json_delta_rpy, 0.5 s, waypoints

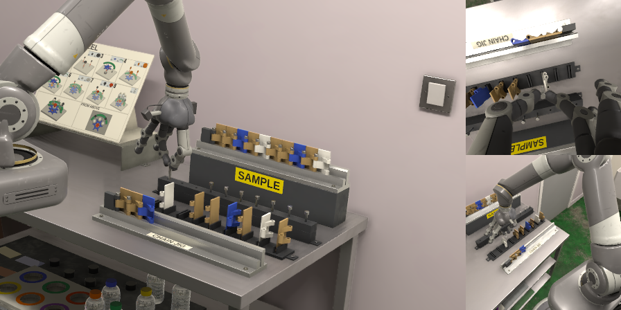R 590 135 162, 2 7 -100, 4 100 7, 7, tips 0 -17 175, 30 103 173, 0 13 177, -30 103 173. Base. Camera -623 -1369 775, 66 69 -29, 74 -67 8

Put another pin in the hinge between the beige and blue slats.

{"arm": {"position": {"x": -104.8, "y": -29.0, "z": -4.0}, "rotation": {"roll": -0.1, "pitch": 0.4, "yaw": -2.6}, "grip": 0.00, "thumb": {"thumb_x": 0.0, "thumb_y": 7.5, "thumb_z": -2.5}, "index": {"index_x": 0.0, "index_y": -3.5, "index_z": 2.1}, "middle": {"middle_x": 0.0, "middle_y": -12.5, "middle_z": -5.1}, "ring": {"ring_x": 0.0, "ring_y": 4.9, "ring_z": -3.4}}, "base": {"forward": -0.5, "left": 0.0, "turn_left": 0.0}}
